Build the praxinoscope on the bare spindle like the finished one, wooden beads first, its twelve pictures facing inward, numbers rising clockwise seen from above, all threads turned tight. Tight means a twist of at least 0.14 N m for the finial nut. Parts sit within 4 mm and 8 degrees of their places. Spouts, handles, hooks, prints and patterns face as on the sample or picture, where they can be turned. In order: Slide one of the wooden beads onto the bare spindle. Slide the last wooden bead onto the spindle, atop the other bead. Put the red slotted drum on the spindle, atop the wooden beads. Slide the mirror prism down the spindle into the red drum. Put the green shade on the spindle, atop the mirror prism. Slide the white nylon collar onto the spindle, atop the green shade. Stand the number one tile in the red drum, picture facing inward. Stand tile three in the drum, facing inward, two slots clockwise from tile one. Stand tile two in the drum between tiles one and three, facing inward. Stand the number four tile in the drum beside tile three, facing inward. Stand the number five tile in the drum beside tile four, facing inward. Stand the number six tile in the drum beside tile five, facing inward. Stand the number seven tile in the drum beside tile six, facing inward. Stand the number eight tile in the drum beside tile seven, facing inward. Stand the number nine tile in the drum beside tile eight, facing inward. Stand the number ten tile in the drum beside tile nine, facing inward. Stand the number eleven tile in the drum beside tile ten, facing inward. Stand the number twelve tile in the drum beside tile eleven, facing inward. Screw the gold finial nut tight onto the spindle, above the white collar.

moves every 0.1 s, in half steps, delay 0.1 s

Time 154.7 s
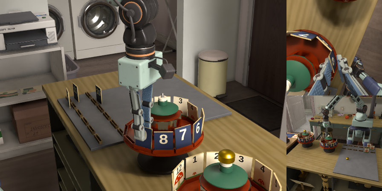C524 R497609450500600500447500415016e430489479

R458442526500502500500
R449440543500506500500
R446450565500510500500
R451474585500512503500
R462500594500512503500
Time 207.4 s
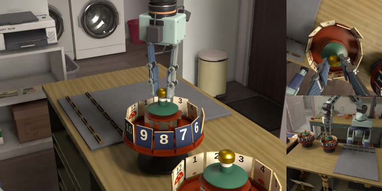C524 R510592470500600500583500445029e429488473

R504498502500610500500
R506498500499608499500
R504498499499612499500
R504498499499612499500
R504498499499608499500
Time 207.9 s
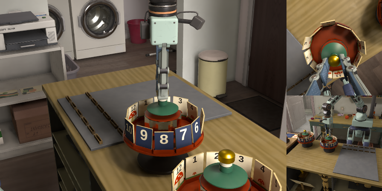C524 R510592470499600500495500400029e430488479

R506498497497610500500
R506498497497610500500
R504498496497612500500
R504498496497610500500
R502498496497610500500
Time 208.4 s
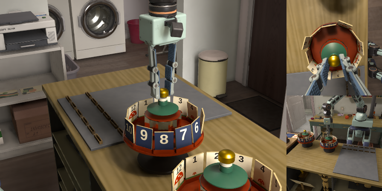C524 R510592471500600501412500453029e431488487

R502498496497610500500
R502498496499610501500
R502498496499610501500
R502498496497612503500
R502498496497608503500e507508521
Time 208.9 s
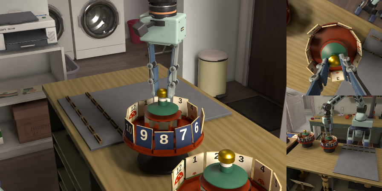C524 R510592471500600501414500552029e432490494

R499498496499602501510
R499498496499566501508
R500498497499522501500
hold
hold
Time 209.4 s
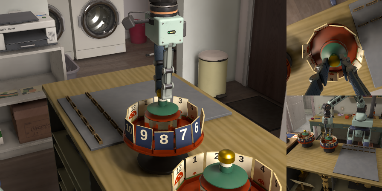C524 R511592471500600500468499595030e433492499

hold
hold
hold
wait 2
R500502500
hold
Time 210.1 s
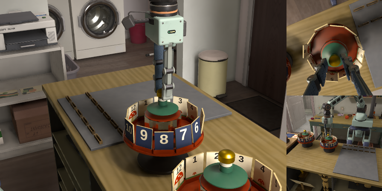C524 R511592470500600500467500594038e433492499

R499502501
hold
R500500500
hold
R500500500500476500500
R500500500501432499500
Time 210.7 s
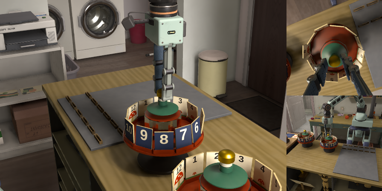C524 R510592470500600500467500594037e433492499

R500500500501400499500
R499500499500392500500
R500500500500392500500
R500500500501392499500
R500498500501392499500
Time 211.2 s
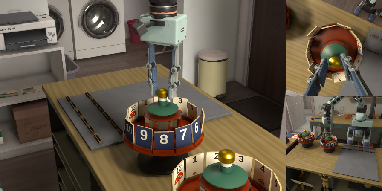C524 R510592470500600500407500538037e432490493

R500498500501390499500
R500500500500390500500
R500502500500390500500
R500500500501392501500
R500500500501392501500
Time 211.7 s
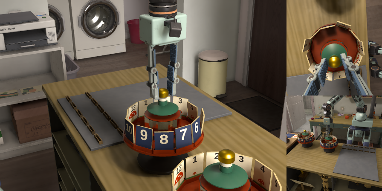C524 R510592470500600500420500440037e431488486

R500500500501390499500
R500500500501390499500
R500498500501390499500
R500500500500392500500
R500500500500392500500
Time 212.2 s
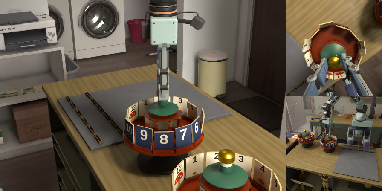C524 R510592470500600500511500401037e430488479

R500500500501390501500
R500500500501390501500
R500502500501390499500
R500500500501390499500e495506466
R499500499500390500500
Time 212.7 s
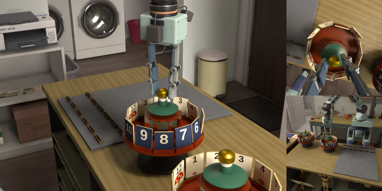C524 R511592470500600500590500457037e429489472

R500500500500390500500
R500500503501392499500
R500500500503392500500
R499500499501390501500
R500500500500416500483
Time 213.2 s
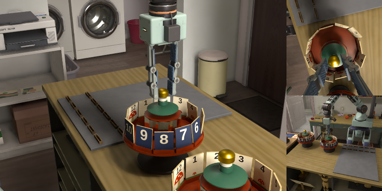C524 R510592470500600500583500556037e428491463

R501500501500458500500
R500500500500490500500
hold
hold
hold
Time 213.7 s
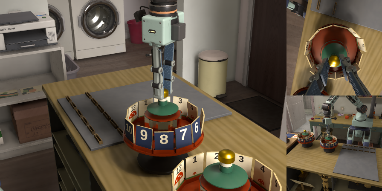C524 R510592470500600500556500583029e428492461

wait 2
R500502500500546500500
R500502500500592500500
R500502500499610499500
R500502500497608500500
R500502500499610501500
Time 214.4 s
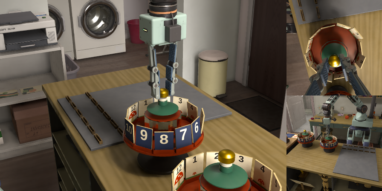C524 R510592470500600500590500543029e428490465

R501502501499608501500
R503502500499610501500
R503502500499608501500
R503502500500608500500e502498520
R503502500500610500500
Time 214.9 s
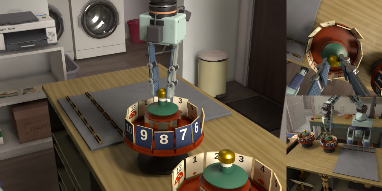C524 R510592470500600500583500444029e429489473

R503502500499610501500
R503502500499612501500
R503502500499610501500
R503502500499610499500
R503502500499610499500
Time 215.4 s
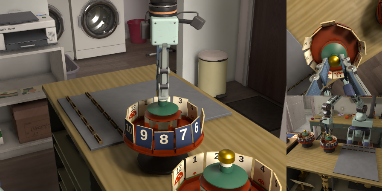C524 R510592470499600500495500400029e430488479

R504502499497610500500
R503502497499608501500
R503502497499612501500
R501502499497612500500
R501502499497610500500
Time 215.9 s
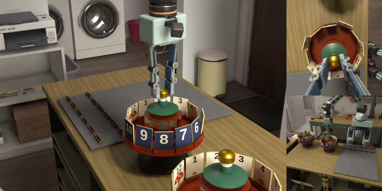C524 R510592471500600501412500452029e431489487

R501502499499608501500
R501502499499610501500
R501502499499610501500
R501502499499610501500e507506521
R501502499499610501500
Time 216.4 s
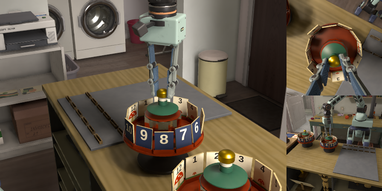C524 R510592471500600501414500551029e432490494

R501502499499600501510
R501502499499564501508
R501502499499522501500
hold
hold
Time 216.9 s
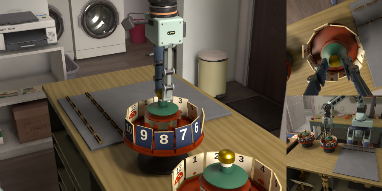C524 R511592470500600500468500595037e433491499

R499500501
hold
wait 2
R500500500500454500500
R500500500500408500500
R500500497501394499500
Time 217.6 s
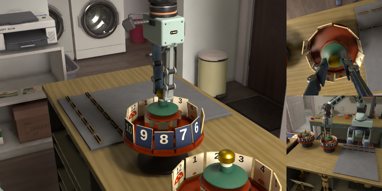C524 R510592470500600500446500584037e433491498

R500500500503392500500
R500500500500392500500
R500500500500390500500
R500500500501390499500
R500500500501392499500
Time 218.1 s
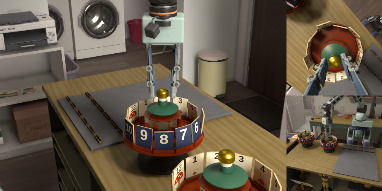C524 R510592470500600500400500498037e432489491

R500500500500388500500
R500500500500392500500
R500500500501392501500
R499500499501390501500
R500500500501390499500
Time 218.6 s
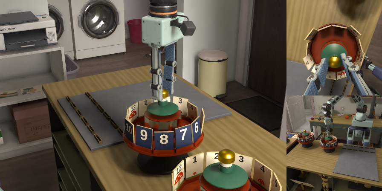C524 R510592470500600500450500413037e431488484

R500498500501390499500
R500498500500392500500
R500500500500388500500
R500502500503390500500
R500500500503392500500
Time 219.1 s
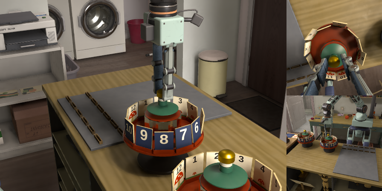C524 R510592470500600500549500413037e429488477

R500500500500390500500e497506467
R500500500500388500500
R500500500500390500500
R500500500501392499500
R500500500501390499500
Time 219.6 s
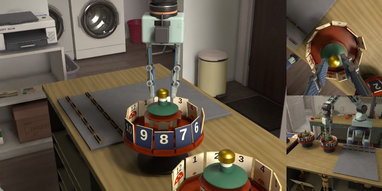C524 R510592470500600500600500498037e429490469

R499500499500392500500
R500502500500392500500
R500502500501398501483
R500500500501436501500
hold
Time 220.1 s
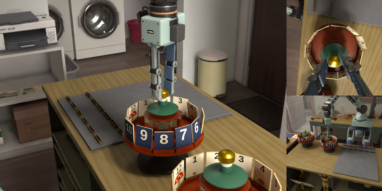C524 R510592470499600500559500581034e428492461

hold
hold
hold
R500500500500542500500
R500500500500582500500
R500500500499598499500
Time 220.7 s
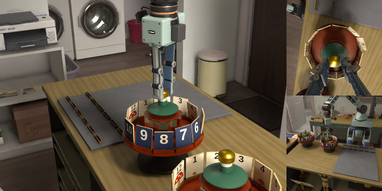C524 R510592470500600500566500575029e429492462

R500500500499600499500
R501500501499600501500
R501500501499598501500
R501500501500600500500
R501500501500600500500
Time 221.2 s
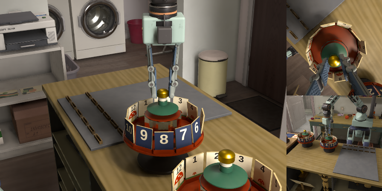C524 R510592470500600500600500493029e429490469

R501500501499602501500
R501500501499600501500e502498520
R503500500499598501500
R503500500499600499500
R503500500499600499500
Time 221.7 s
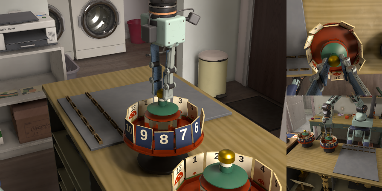C524 R510592470500600500553500415029e429489475

R503500500500600500500
R504500499499600501500
R504500499497600500500
R504500499499600499500
R503500497499596499500
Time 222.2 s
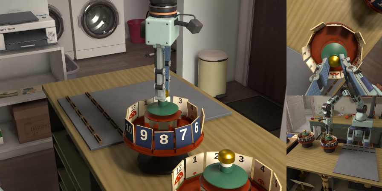C524 R510592471499600500463500407029e430488482

R503500497497588500500
R503500497497580500500
R503500497497576500500
R503500497499576501500
R503500497500576500500
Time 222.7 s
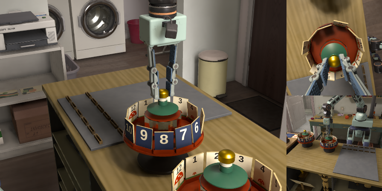C524 R510592471500600500407500463029e431489488

R503500497497576500500
R503500497497576500500
R501500499499574501500
R500500500500488500500
hold
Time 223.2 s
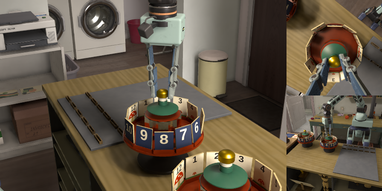C524 R510593470500600500405500532029e432490493

hold
hold
hold
R501500499500508500500
R501500499500518500500
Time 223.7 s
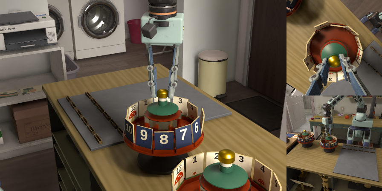C524 R510593471500600500401500515029e432489492

R501500499500516500500
hold
hold
R501500501500502500514
hold
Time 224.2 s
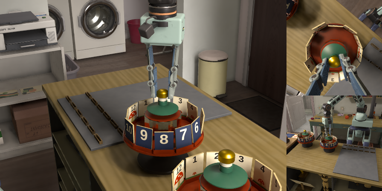C524 R510593470500600500403500523029e432490492

hold
hold
R499498499
R499486499
R496468501
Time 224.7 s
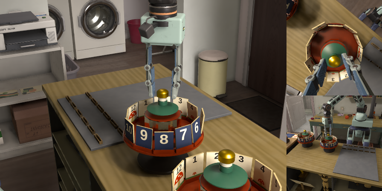C524 R510592471500600500403500524043e432490492

R479448504
R456434506500500500537
R433430508
R419436508
R422446508
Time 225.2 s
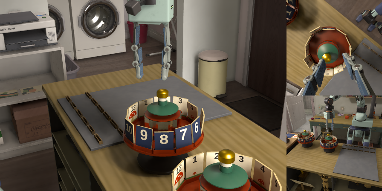C524 R502578472501600500403501524054e421480493

R433456508
R453470506
R470482504
R487492501
hold
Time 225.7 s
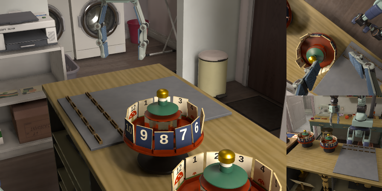C524 R486568473501600500403501524080e404470493

R500500500
hold
hold
hold
hold
